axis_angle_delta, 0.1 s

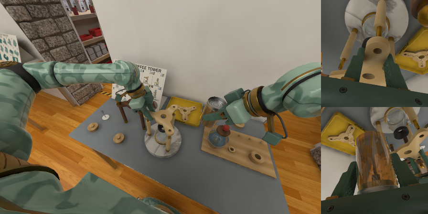R 443 -47 1067, 30 49 -82, -85 52 0, 56. L 426 186 974, 5 -36 -93, 99 17 -1, 33. Base. Head 22 46. Camera 151 30 1349, 64 26 -72, 37 -93 0

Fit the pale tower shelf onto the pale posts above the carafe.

right position: 0.0 0.0 0.1; rotation: 0.83 -0.49 -0.26 0.1; gripper: 4.4
left position: 0.0 0.0 -0.5; rotation: -0.66 -0.64 0.39 0.3; gripper: 2.0
base: 0.0 0.0 0.0
